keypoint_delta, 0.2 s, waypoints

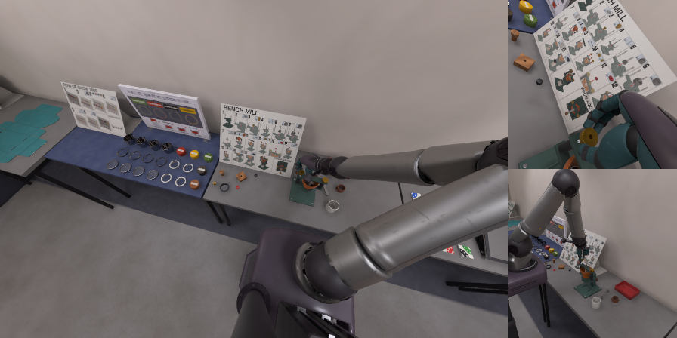R 225 682 398, -2 100 3, -43 -3 90, 20, tips 15 29 125, 23 64 125, 6 65 125, -10 43 56, -22 41 51. Base. Camera 1715, 0 85 52, 100 0 0

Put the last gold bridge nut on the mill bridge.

R500500500494499513506500487t500511497i499495499m500495499r500499500l500500500 B500500500
